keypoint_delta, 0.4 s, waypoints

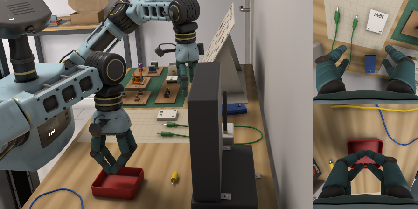R -134 453 753, -3 99 -10, -97 0 25, 0, tips 19 -6 130, 19 7 131, -19 11 131, -19 -12 131. L 61 404 1091, 0 100 0, -6 0 100, 85, tips 19 50 131, 19 -51 131, -19 -50 131, -19 50 131. Base. Camera 517, -3 39 92, 100 9 0

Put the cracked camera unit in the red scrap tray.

R503535500502500500502500500t500502499i500497499m500494498r500506498 L500500500500500495499500504t500500500i500500500m500499500r500500500 B500500500
